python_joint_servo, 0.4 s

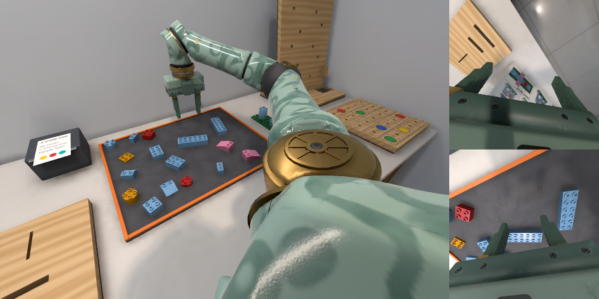R joints 99 85 -63 84 -141 131 -2, 489 -587 88, 1 -1 -100, -73 -68 0, 58. L joints 151 29 -100 98 163 -116 106, 510 110 236, 1 0 -100, 0 100 0, 110. Torso joints 112. Base. Head -73 39. Camera 206 -82 389, 23 -74 -64, -96 -29 0
right.servo_j([1.726, 1.477, -1.100, 1.468, -2.458, 2.279, -0.028])
right.gripper.move(0.058)
left.servo_j([2.633, 0.499, -1.749, 1.708, 2.850, -2.022, 1.856])
left.gripper.move(0.110)
torso.move(0.112)
base.move(0.000, 0.000, 0.000)
head.move(-1.273, 0.688)

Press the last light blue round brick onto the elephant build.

right.servo_j([1.830, 1.224, -1.199, 1.349, -2.505, 2.275, 0.133])
left.servo_j([2.634, 0.500, -1.749, 1.707, 2.852, -2.023, 1.855])
